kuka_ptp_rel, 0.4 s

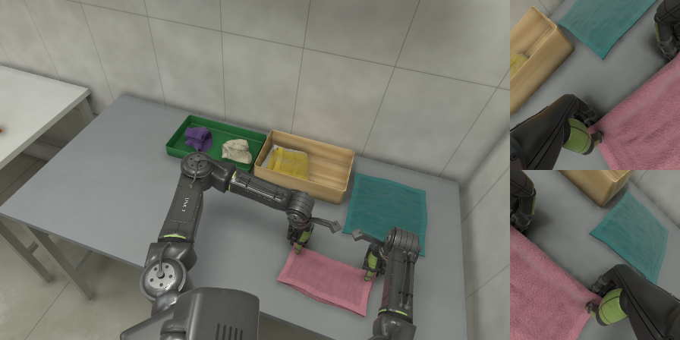R joints 89 -14 -88 27 91 -77 -2, 574 86 25, -33 -25 -91, 65 64 -41, 10, tips 16 32 124, 21 57 126, 4 57 125, -13 63 123, -28 63 110. L joints 96 59 -99 111 79 -83 87, 442 252 23, -33 -25 -91, -77 -48 42, 10, tips 15 -35 124, 21 -60 126, 4 -60 124, -13 -63 123, -29 -63 110. Torso joints 293. Base. Camera 41 -132 972, 34 58 -74, 88 -48 3

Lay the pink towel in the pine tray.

R: PTP_REL {A1 -0.27, A2 3.60, A3 0.18, A4 7.39, A5 -1.83, A6 5.20, A7 3.68}
R: GRIP(27.0)
R: SET_index({index_x -0.5, index_y 1.6, index_z -0.1})
R: SET_middle({middle_x 0.6, middle_y 4.8, middle_z -0.3})
R: SET_ring({ring_x 0.4, ring_y 3.3, ring_z 0.3})
R: SET_little({little_x 0.2, little_y 1.1, little_z -0.3})
L: PTP_REL {A1 0.32, A2 0.05, A3 -0.52, A4 1.46, A5 -4.97, A6 -0.13, A7 1.74}
L: GRIP(27.0)
L: SET_thumb({thumb_x 0.4, thumb_y 1.0, thumb_z 0.9})
L: SET_index({index_x 0.3, index_y 0.3, index_z -0.9})
L: SET_middle({middle_x -0.3, middle_y -4.0, middle_z 1.1})
L: SET_ring({ring_x 0.4, ring_y -4.2, ring_z 0.3})
